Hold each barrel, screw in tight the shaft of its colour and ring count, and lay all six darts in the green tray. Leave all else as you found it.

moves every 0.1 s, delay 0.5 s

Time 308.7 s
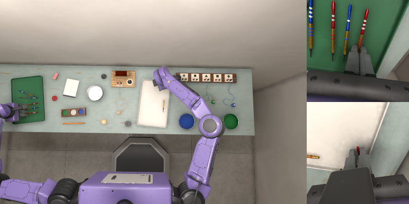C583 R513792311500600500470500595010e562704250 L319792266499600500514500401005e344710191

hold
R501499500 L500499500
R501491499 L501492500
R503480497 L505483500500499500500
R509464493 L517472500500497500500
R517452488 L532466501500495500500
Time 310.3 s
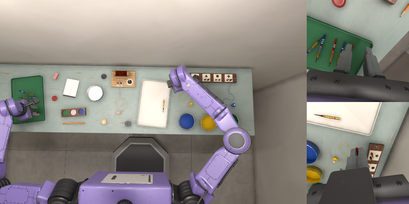C583 R533762303499600501470499595004e582687237 L347774268499600500535500406027e344712185

R502500500 L566496503500489499500e510482536
L567498503500489499500e514483541
L567497503500490499500
L568498503500490499500
L568499503500490499500
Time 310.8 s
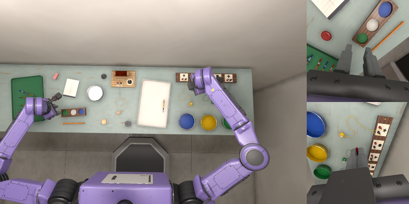C583 R554751299499600500470499595004e593684225 L378770270499600500553501415027e345706194

L568500503500490499500
L568500504500490499500
L568500504500490498500
L568501503500489498500
L567502503500489499500
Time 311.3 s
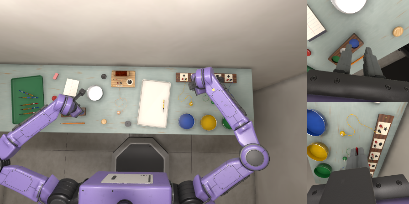C583 R554751299500600500470500595004e593684225 L406768272499600500566501425027e352698213

L568503503500489499500
L568503503501489499500
L568504503501489499500
L568505503500489499500
L568506503500488499500e559514519
